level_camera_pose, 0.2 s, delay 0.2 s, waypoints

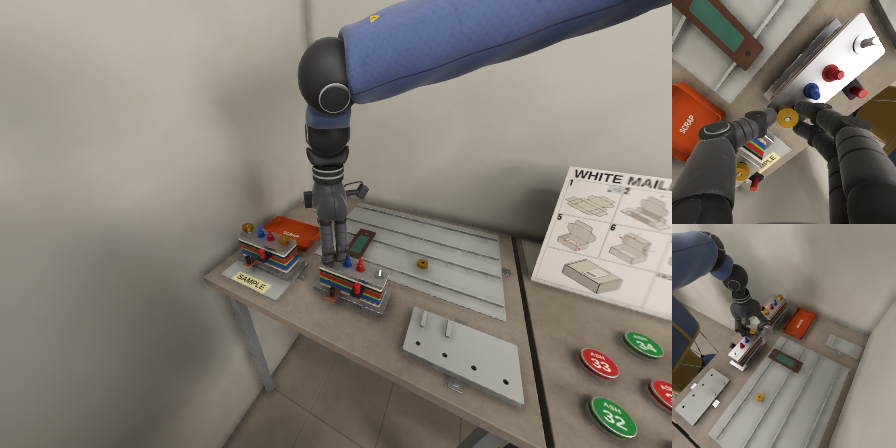R -16 360 425, 0 100 0, 24 0 -97, 21, tips 0 -21 177, 15 23 178, -15 23 178. Base. Head 7 34. Camera 471, 0 56 83, 100 0 0
R496590356500600500524500403021t500500500i500500500m500500500 B500500500 E500500

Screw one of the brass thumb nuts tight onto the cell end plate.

R496590356500600500465500406002t500529485i500476490m500476491
